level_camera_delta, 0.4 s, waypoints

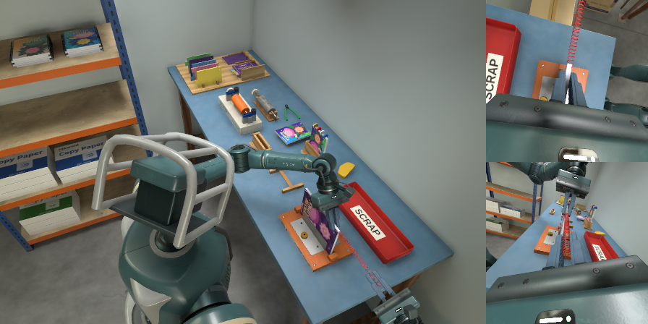R 379 916 448, -41 0 91, 81 -47 36, 12. L 300 912 623, 22 85 -49, -92 0 -40, 8. Base. Camera 1898, 0 71 71, 100 0 0

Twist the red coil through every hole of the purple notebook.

R499500501458500597497 L500500500500500500498 B500500500
